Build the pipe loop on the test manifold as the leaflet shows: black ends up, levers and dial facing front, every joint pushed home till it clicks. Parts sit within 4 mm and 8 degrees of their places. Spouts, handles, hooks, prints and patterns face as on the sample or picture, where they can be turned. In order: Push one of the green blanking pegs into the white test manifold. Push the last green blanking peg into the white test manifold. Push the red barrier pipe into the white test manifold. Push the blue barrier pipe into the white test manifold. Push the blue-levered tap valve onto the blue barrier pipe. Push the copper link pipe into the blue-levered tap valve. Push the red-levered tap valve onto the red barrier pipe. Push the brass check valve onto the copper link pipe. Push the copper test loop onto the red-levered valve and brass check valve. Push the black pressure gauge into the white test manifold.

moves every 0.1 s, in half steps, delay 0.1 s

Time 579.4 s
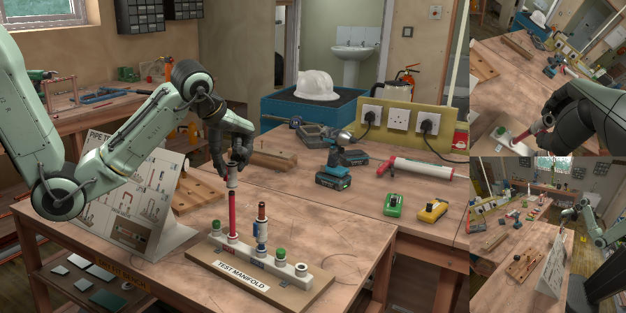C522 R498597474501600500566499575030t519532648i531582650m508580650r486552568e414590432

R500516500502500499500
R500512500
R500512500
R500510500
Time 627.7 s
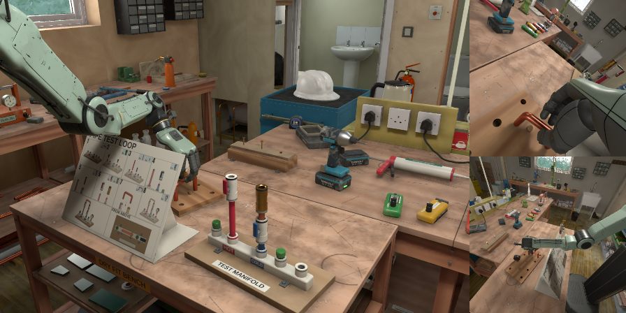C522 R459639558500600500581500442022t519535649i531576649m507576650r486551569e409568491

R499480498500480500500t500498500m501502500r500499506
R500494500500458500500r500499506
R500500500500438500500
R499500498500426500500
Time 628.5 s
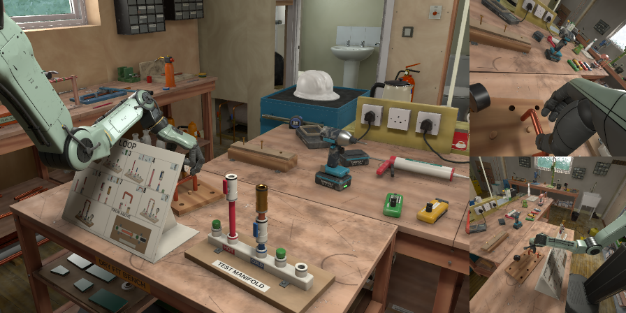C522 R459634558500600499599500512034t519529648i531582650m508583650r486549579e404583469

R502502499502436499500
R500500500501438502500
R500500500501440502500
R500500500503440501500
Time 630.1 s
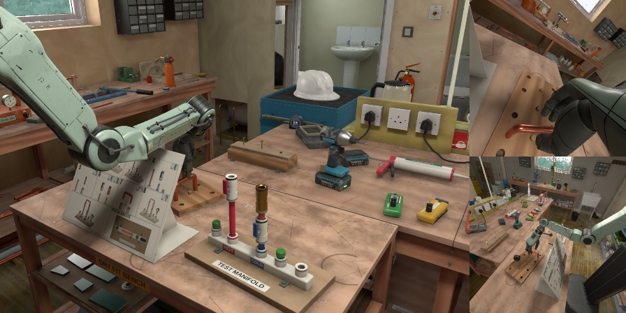C522 R459634558501600500451500587034t519529648i531582650m508582650r486549580e424578468

R500498500498444501500
R499498498500464500500
hold
R499500498
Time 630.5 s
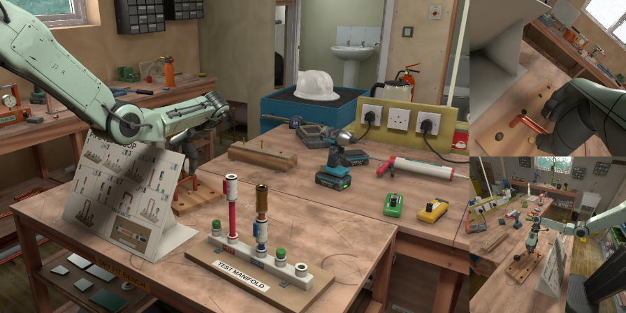C522 R459634558500600501419500559034t519529648i531582650m508582650r486549580e433568478

hold
Ri500498500
R500512500498504501500t501504500i500495500m500496500
R499528498498512501500i500494500m500495500
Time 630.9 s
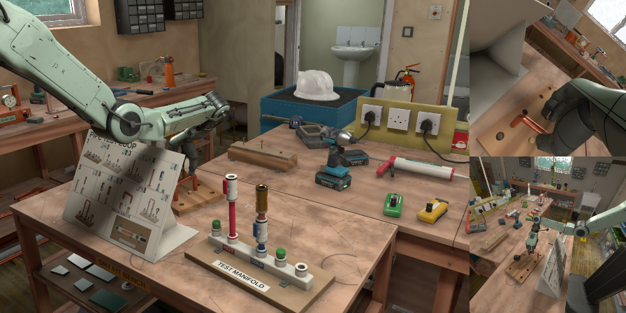C522 R459634558500600500419500559033t519529648i531581650m508582650r486549580e433567478

R499532498t500504500i500494500m500495500
R499526498500504500500t500504500i500494500m500495500
R500512500i500494500m500495500
Rt500504500i500494499m500495500
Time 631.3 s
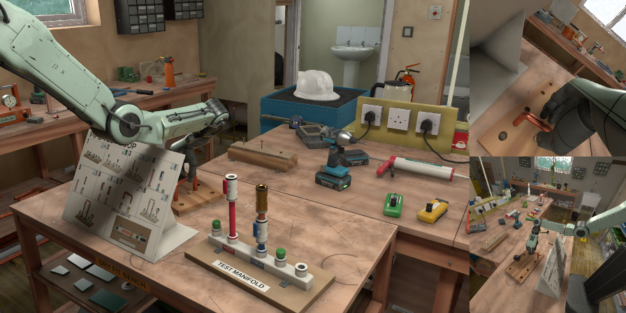C522 R459640558500600500422500563023t519534648i531574650m508577650r486549580e433568478

R500500500t500504500i500494499m500495500
Rt500504500i500494500m500495500
Rt500499500i500501500m500495500
Rm500495500
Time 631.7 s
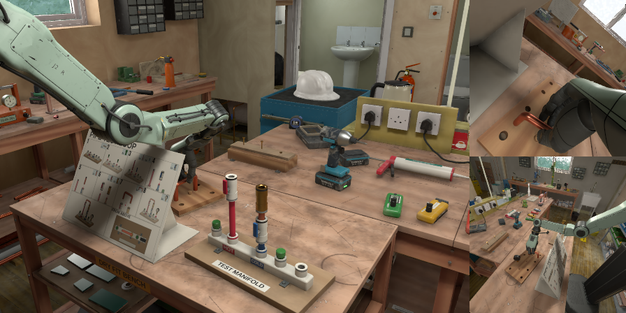C522 R459641558500600500422500563013t520537649i531568651m508570650r486549580e433568477

Rt500504499i499497499m500499499
Rt501514497i499492499m499497498r500500498
Rt502522494i498488497m499493496r500500496
Rt502524492i498487495m499490495
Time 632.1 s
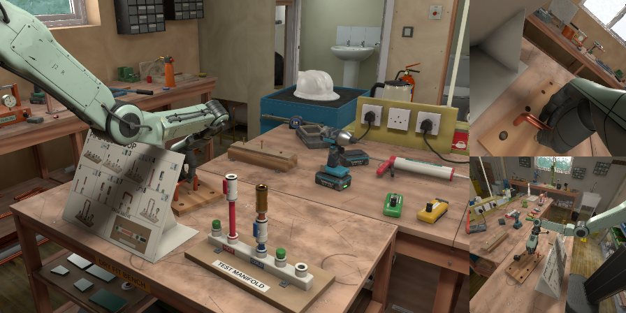C522 R459641558500600500422500563011t519538649i531567651m508569650r486549578e433568477

Rr500500497
Rt503523492i497487495m499489495r500500497
Rr500500497
R500492500r500501497
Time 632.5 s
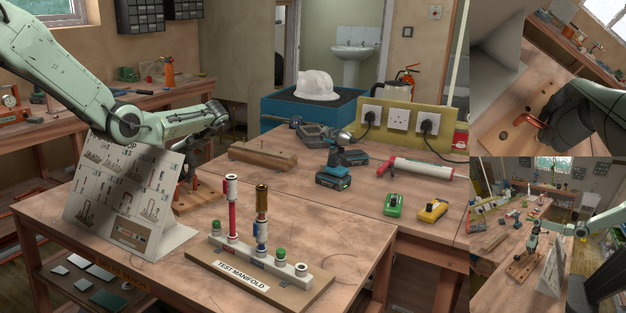C522 R459641558500600500422500563010t519539648i531567650m508568650r486549574e433568477

R502478499500502500500r500501497
R508464485500508500500
R516454467500516500500r500501497
R526450450500526500500
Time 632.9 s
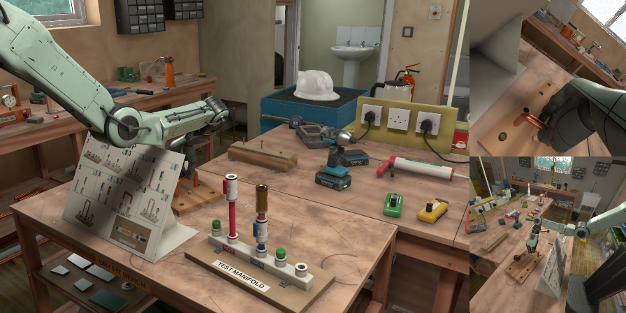C522 R461635556500600500425500567010t519539648i531567650m508568650r486550571e431572472

R534448439500532500500
R537450433498534501500r500501498
R536450431498534501500
R538452430498536501500
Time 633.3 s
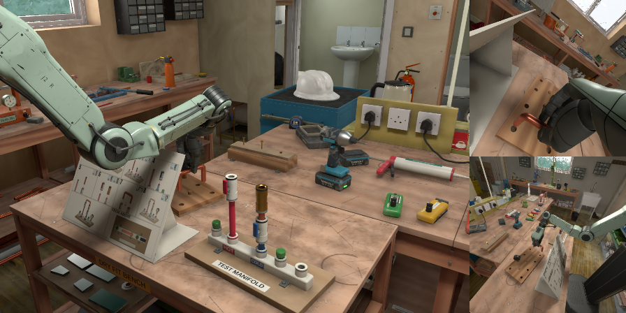C522 R468623542500600500444500583010t519539648i531567650m508568650r486551568e427580460

R538454430498536501500
R538454430500536500500
R538452430500536500500
R538454430498536501500
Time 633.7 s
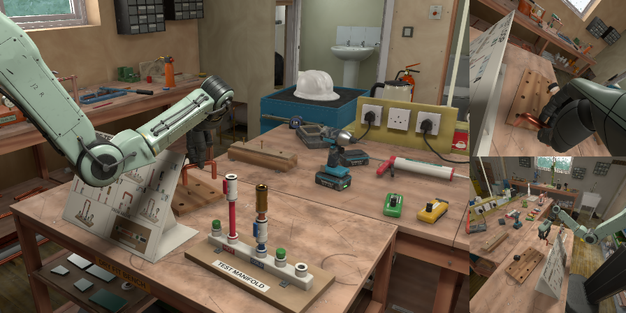C522 R476613526500600501469499595010t519539648i531567650m508568650r486552567e425584450

R539456432498536501500
R539456432498536501500
R538458430498534501500
R538458430498534501500i497486494m500490495
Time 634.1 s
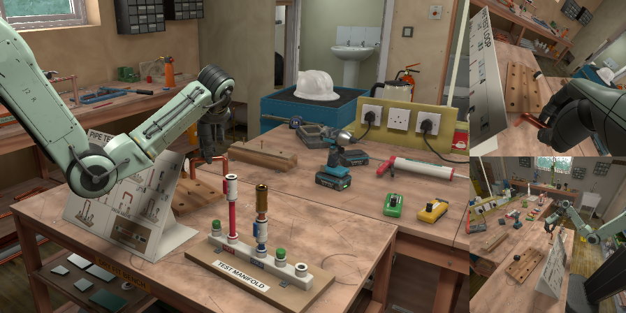C522 R485603511499600500496499600010t519539648i531567650m508568650r486552567e424586443

R537456433497536499500
R537456433497536499500
R539458432498536501500
R539460432500536500500
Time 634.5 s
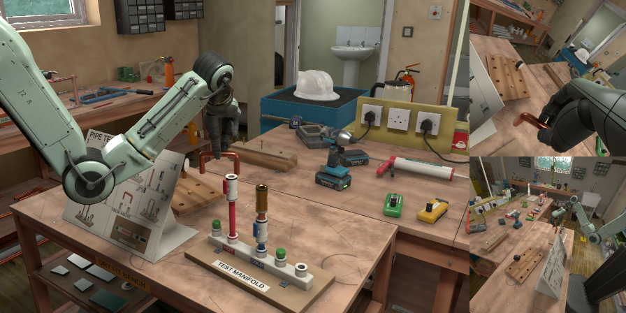C522 R493593495499600500524500597010t519539648i530567650m509568650r486552567e426586439

R539460432500536500500
R538460430497534499500
R538462430497534499500
R534472439498532501500
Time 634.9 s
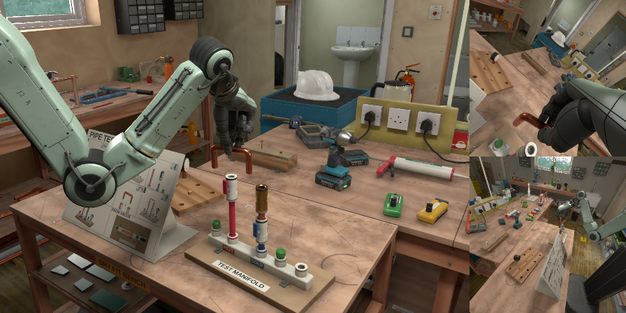C522 R501584480499600501550500587010t519539648i530567650m509568650r486552567e430585435

R529480448498528501500
R521492462499520498500
R511508478499512498500
R504512491
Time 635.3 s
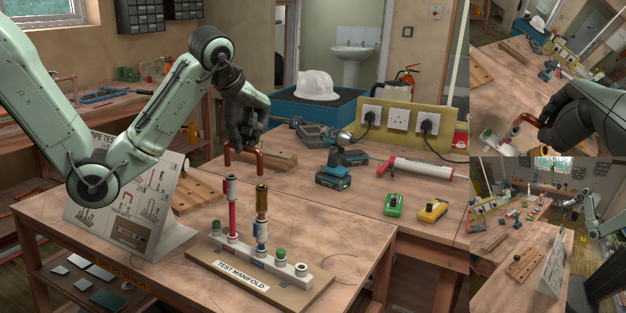C522 R507581470499600501564500577010t519539648i530567650m509568650r486552567e432584433

hold
R500502500
hold
hold
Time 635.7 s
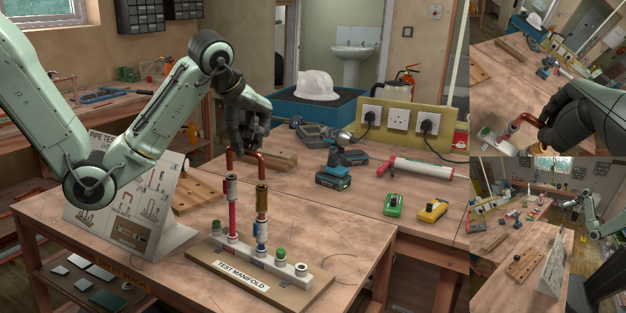C522 R508582469500600500566500575010t519539648i530567650m509568650r486552567e431585432

R501502502496502502500
R504506503496506505500
R505508504494508505500
R505508504494506505500
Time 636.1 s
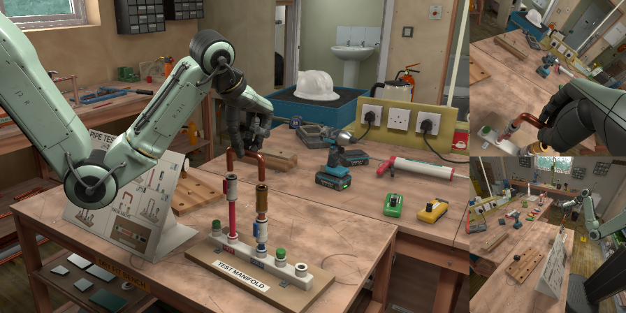C522 R508584469497600498568503573010t519539648i530567650m509568650r486552567e432584433

R504510503496504505500
R502512499
R500512500
R500512500
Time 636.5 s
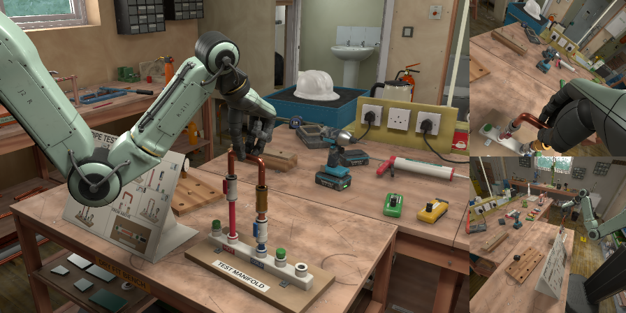C522 R509586469494600495570507571010t519539648i530567650m509568650r486552567e431584434

R498510501
R500510500
R500508500
hold
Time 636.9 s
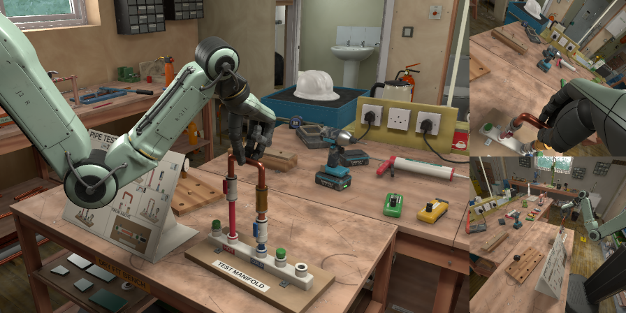C522 R509589469494600495570507571010t519539648i530567650m509568650r486552567e430585434

hold
R500500500
R500508500
R500516500
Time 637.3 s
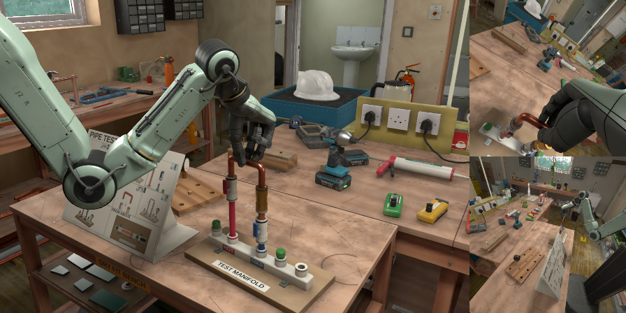C522 R509590469495600495570507571010t519539648i530567650m509568650r486552567e429585434

R498520501
R500516500
R500508500
hold
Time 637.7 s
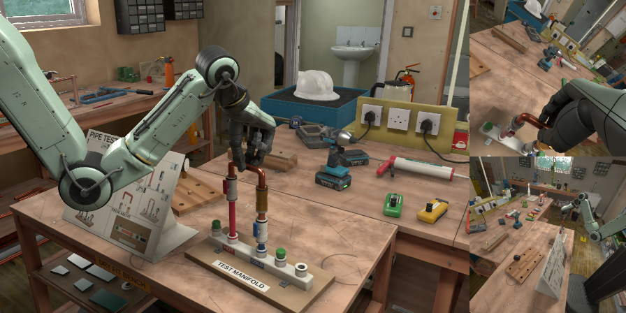C522 R509592469495600496570507571010t519538648i530566650m509568649r486552567e428586433

R500510500i498486495m499491497
hold
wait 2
R498506496t503518495i497490496m499493497
R495500496t501506499i499497499m500498499
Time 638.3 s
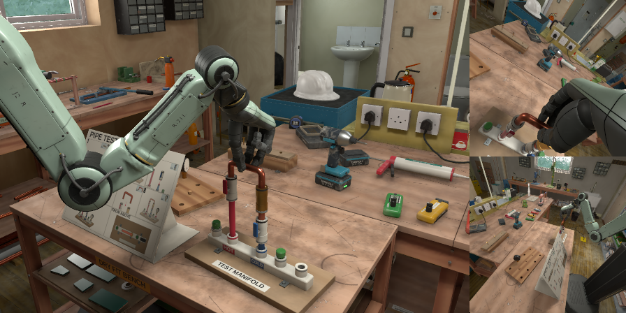C522 R509592469495600496570507571010t519538648i532566650m509568650r486552567e428586433

R496498497t500499500i500501500m500501500
R499498498
R499486498i500501500m500501500
R500474500t500500499i500501500m500501500
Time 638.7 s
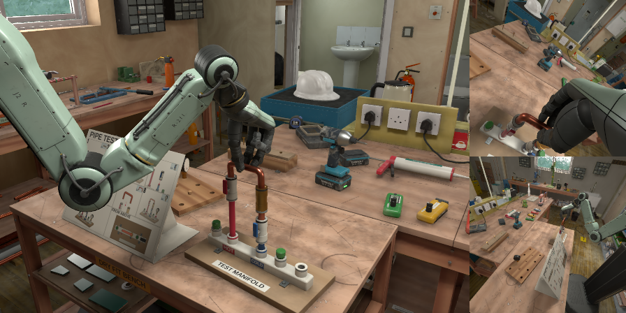C522 R508592469494600495570507571013t519536649i531568651m509569650r486552567e428586433

R500480500t500497500i500503500m500503500
Ri500507500m500506500r500498504
Rt500498501i500507500r500499506
Rt500501500r500499506
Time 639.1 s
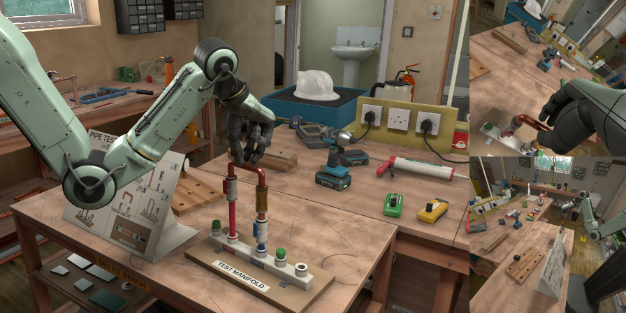C522 R508588468495600495570507571018t519535648i531571650m509572650r486551568e430585433

Rt500503500i499496500m500497500r500498509
R498498501506494495500t500507500i499493500m499495500
R498498501511490490500i499493499m499495500
R499500498507492492500t500506500i500493499m500495500
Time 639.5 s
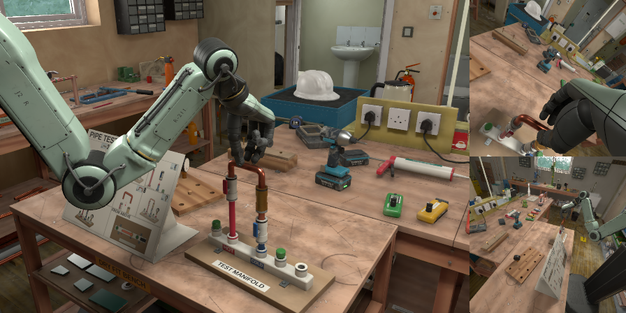C522 R508588469497600498568503574013t519538649i531570651m508571650r486548579e428586432

Rt500505500i500494500m500495500
R500504500t500505500m500495500
R501508502t500505500i500496500m500494500
R500510500t500505500
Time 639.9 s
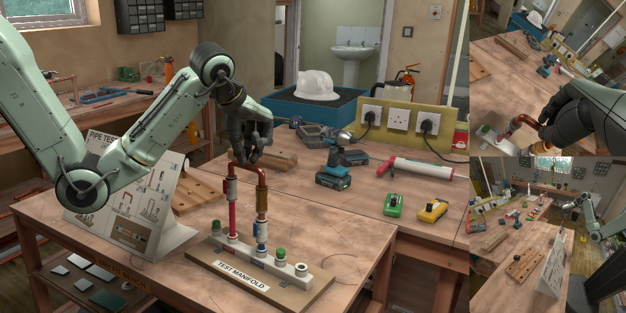C522 R508588469500600500566500575001t519545649i531564650m508565650r486548580e427586432

R500512500t500502499m500499499
R497520499t501508497i499497499m500497498r500501499
R498526501r500501498
R500530500t501507498
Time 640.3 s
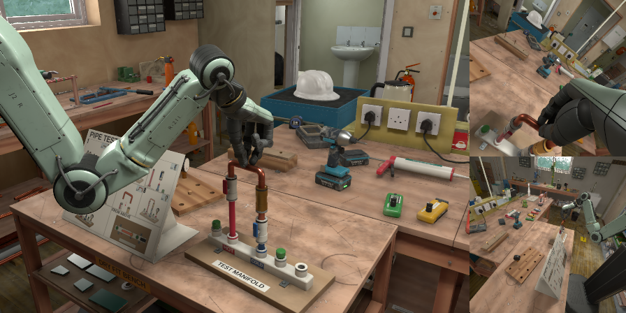C522 R508589469501600501566499575000t519546649i531562650m508565650r486548579e426586432

R500536500r500500498
R498536501
hold
hold
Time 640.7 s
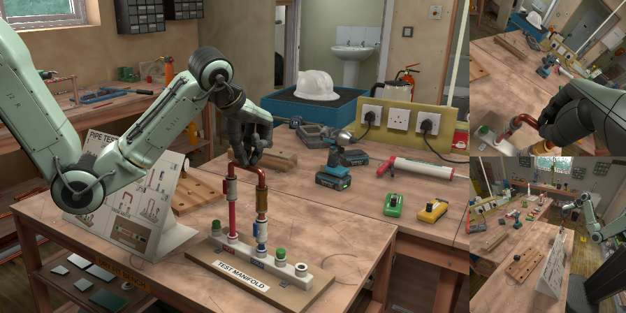C522 R508589469502600501566498575000t519546649i530562650m509565650r486549577e426587431

R500524500t501503499i500499499m500498499
R497512499t501500500i500499500m500499500
R497500499t500499500i500501500m500501500
R497490499t500499500
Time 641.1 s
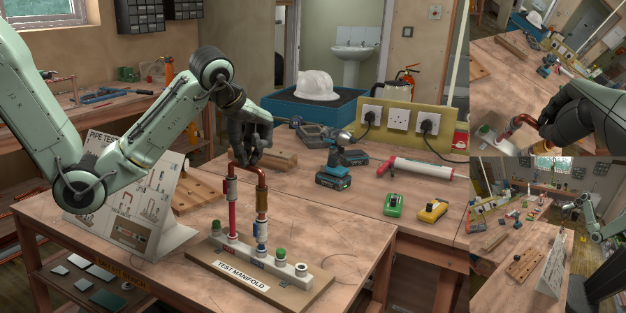C522 R508589469500600500566499575000t519545648i531562650m509565650r486549577e427586432

R497490499t500498500i500501500m500502500
Rt500498500i500503500m500503500r500500501
Rt500495500i500509500m500506500r500500502
R500502500t500492500i500513500m500508500
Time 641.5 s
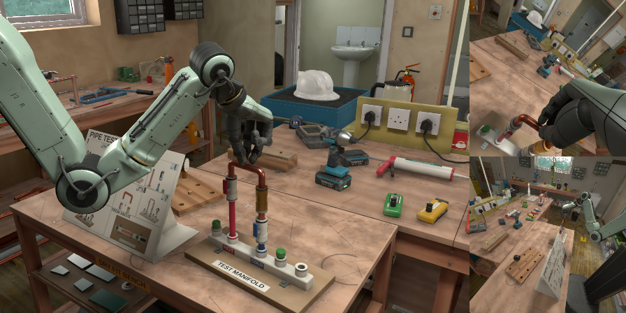C522 R508588468500600500566500575003t519543648i530564650m509567650r486549577e427586432

R500508500t500490500i500512500m500510500r500500502
R500516500t500493500
R500518500t501497500
R500518500
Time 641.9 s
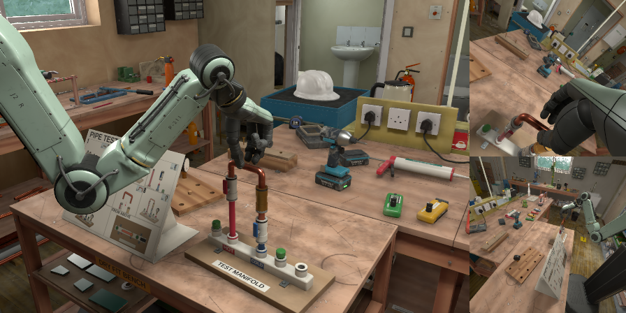C522 R508590469500600500566500575024t519534648i530577650m509577650r486549579e426587431

hold
R500504500
hold
hold
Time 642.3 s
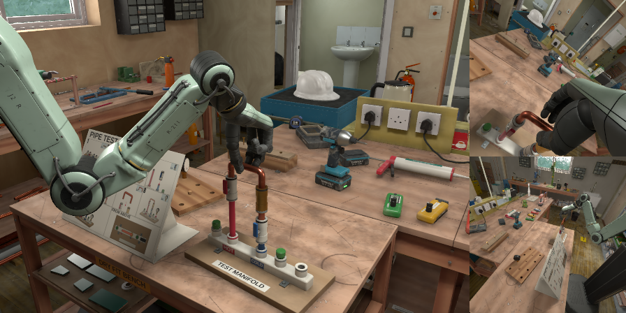C522 R508592468500600500566500575025t520534648i530578650m509578650r486549579e425587431

Rt500502500i500498500m499498500
Rt500505500i500495500m499494500
Rt500505500
Rt500504500i500495500m500495500
Rt500504500i500495500m500495500
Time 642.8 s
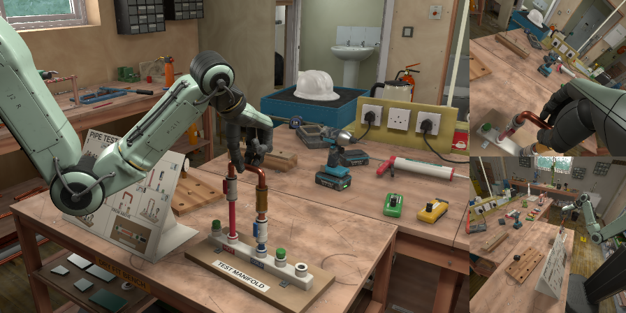C522 R508592468500600500566500575015t520538649i530573650m508573650r486549579e425587431

Ri500495500m500495500
Rt499500500i500499500m500499500
Rt500509497i499496498m500496497r500500499
Rt501517494i499492497m500493496r500500496
Rt502523492i498489496m499490495
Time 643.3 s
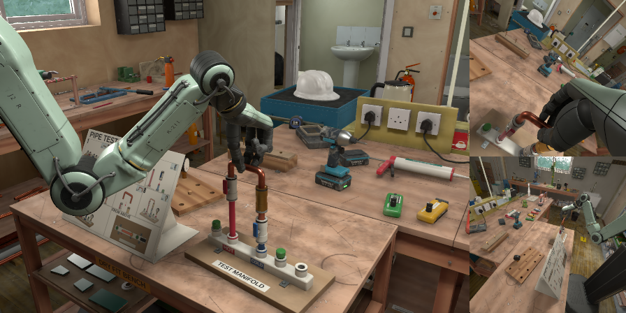C522 R508592469500600500566500575012t520540648i530570650m508570650r486549579e425587431

Rr500500496
Ri498489496m499489495r500500497
Rr500500497
Rt503521493r500501497
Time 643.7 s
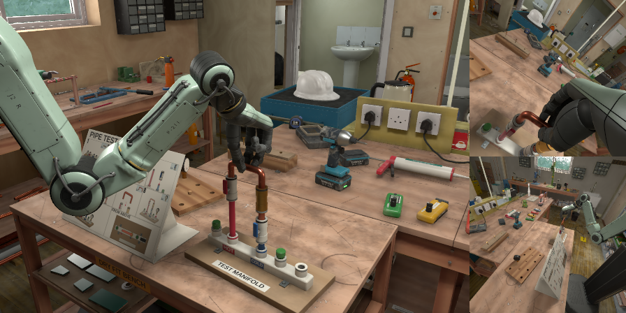C522 R508592468500600500566500575010t519541648i530570650m508570650r486549573e425587431

hold
Rr500501497
R500498500
R500496500r500501497
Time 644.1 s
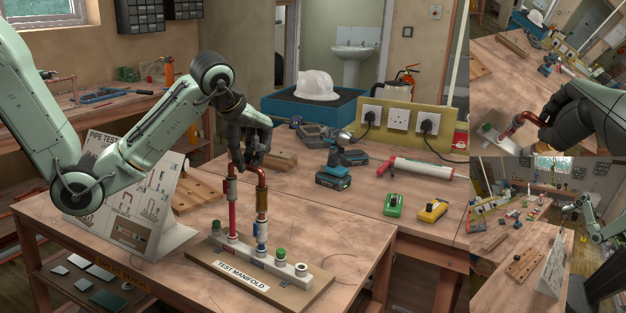C522 R508592468500600500566500575010t520541648i531570650m508570650r486550570e425587431

hold
hold
R498504501
R499508503
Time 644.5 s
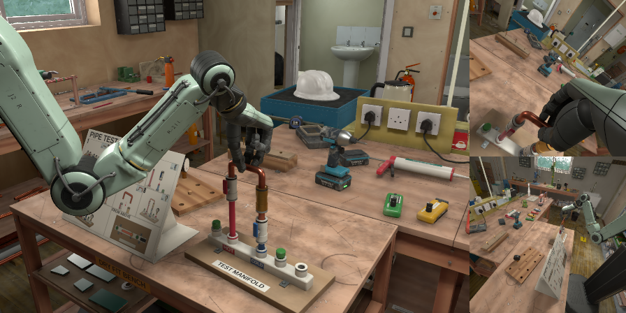C522 R508592469500600500566500575010t520541648i531570650m508570650r486551568e425587431

R500508500
R500508500
hold
hold
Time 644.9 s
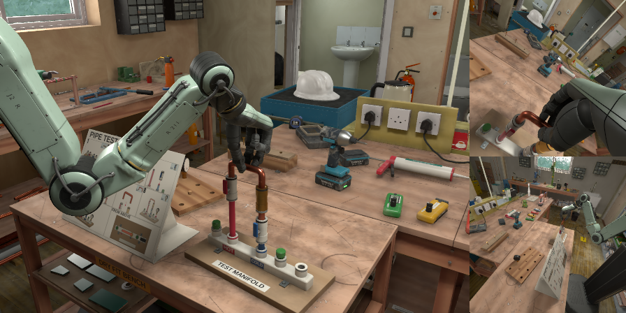C522 R508592469500600500566500575010t520541648i531570650m508570649r486551568e424587431

R500504500t502516495i499492497m500492497r500501499
R500502500t501506498i500497499m500497499r500501500
R500502500t500499500i500501500m500501500r500499500
Rr500499501
R498500501i500501500m500501500
R498498501t500499500i500501500m500501500
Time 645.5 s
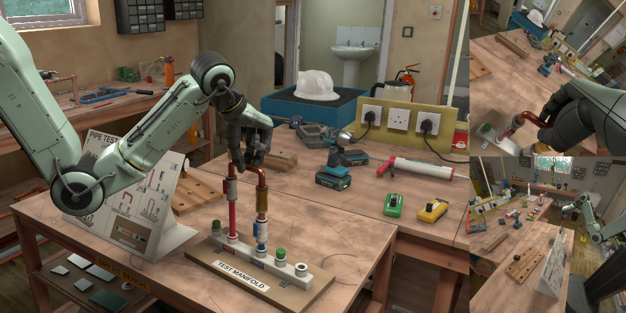C522 R508592469500600500566500575014t520539648i531571650m508571650r486551568e425587431

R500498500t500497500i500503500m500503500
Rt500493500i500508500m500508500r500499503
Rt500492500i500509500m500509500r500499506
Rt500495500r500499507
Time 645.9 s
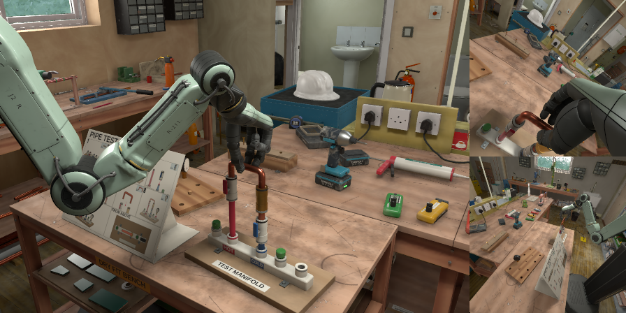C522 R508592469500600500566500575027t519533648i531578650m508579650r486550571e425587431

Rr500499507
R500498500r500499505
R500486500t500497500i500504500m500504500
R499472503t500493500i500507500m500507500r500500502
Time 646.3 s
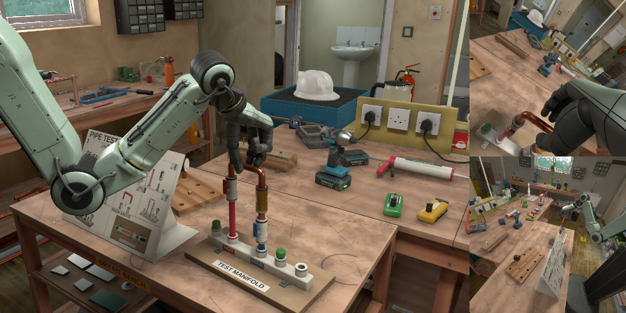C522 R508592469500600500566500575032t519531648i531581650m508581650r486548578e425587431

R491462518498498501500t500490500i500510500m500510500
R482462539498496501500t500489500i500511500m500511500
R472480567498494501500t500489500i500511500m500511500
R463500588496492502500t500489500i500511500m500511500
